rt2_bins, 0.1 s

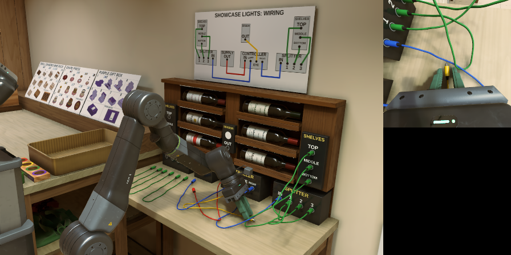R 582 -202 804, 13 -52 -85, -97 -24 0, 23. Base. Camera -347 -797 1414, 70 66 -26, 69 -72 1

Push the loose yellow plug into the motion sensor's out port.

0 128 128 127 128 128 128 201 128 128 128
